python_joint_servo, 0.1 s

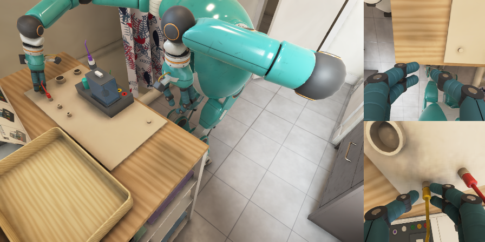R joints 112 63 -81 79 85 -75 -39, 670 -250 885, 30 -5 -95, 14 99 -1, 16, tips 0 -17 145, 12 16 146, -12 16 147. L joints 127 95 -74 127 -62 97 -15, 374 263 1015, -1 0 -100, 22 -98 0, 17, tips 0 18 146, 12 -16 147, -12 -16 146. Torso joints 387. Base. Camera 646 604 1451, -43 -49 -76, -78 62 4
right.servo_j([1.948, 1.104, -1.417, 1.384, 1.477, -1.301, -0.685])
right.gripper.move(0.016)
right.move_thumb(0.000, -0.017, 0.145)
right.move_index(0.012, 0.016, 0.146)
right.move_middle(-0.012, 0.016, 0.147)
left.servo_j([2.221, 1.665, -1.286, 2.215, -1.082, 1.693, -0.270])
left.gripper.move(0.017)
left.move_thumb(0.000, 0.018, 0.146)
left.move_index(0.012, -0.016, 0.147)
left.move_middle(-0.012, -0.016, 0.146)
torso.move(0.387)
base.move(0.000, 0.000, 0.000)

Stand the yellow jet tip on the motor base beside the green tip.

right.gripper.move(0.008)
right.move_thumb(0.000, -0.013, 0.145)
right.move_index(0.012, 0.012, 0.146)
right.move_middle(-0.012, 0.011, 0.147)
left.move_middle(-0.012, -0.017, 0.146)
